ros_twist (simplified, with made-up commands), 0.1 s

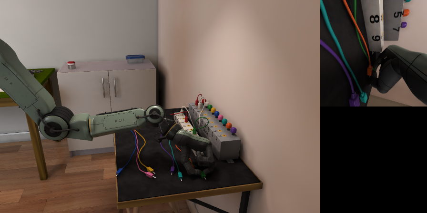R 755 -261 6, 1 -74 -67, 100 -1 4, 0, tips 22 43 128, 25 68 131, 8 52 82, -13 48 73. Base. Camera 443 -872 529, 24 90 -38, 97 -25 0

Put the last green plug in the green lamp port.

twist: {linear: {x: -0.002, y: 0.006, z: 0.058}, angular: {x: 0.09, y: -0.06, z: -0.04}}
gripper: {position: 0.000}
thumb: {thumb_x: 0.000, thumb_y: 0.000, thumb_z: 0.000}
index: {index_x: 0.000, index_y: 0.000, index_z: 0.000}
middle: {middle_x: 0.000, middle_y: 0.000, middle_z: 0.000}
ring: {ring_x: 0.000, ring_y: 0.000, ring_z: 0.000}
cmd_vel: {linear: {x: 0.000, y: 0.000}, angular: {z: 0.00}}
